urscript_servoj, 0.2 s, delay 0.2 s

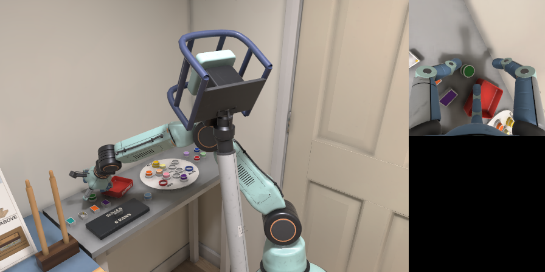R joints -55 26 79 -51 42 124, 510 490 51, 61 20 -77, 63 -71 32, 65, tips 0 -41 147, 35 21 146, -35 21 147. Torso joints 16. Base. Camera -656 670 787, 78 -46 -42, -51 -86 0
servoj([-0.9516, 0.4472, 1.3818, -0.8927, 0.7299, 2.1678])
rq_move(138)
set_thumb([0.000, -0.041, 0.147])
set_index([0.035, 0.021, 0.146])
set_middle([-0.035, 0.021, 0.147])
set_torso([0.016])
set_base([0.000, 0.000, 0.0000])

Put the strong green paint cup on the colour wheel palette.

servoj([-0.9429, 0.4647, 1.3800, -0.9030, 0.7127, 2.1779])
rq_move(178)
set_thumb([0.000, -0.029, 0.147])
set_index([0.025, 0.015, 0.146])
set_middle([-0.024, 0.015, 0.147])
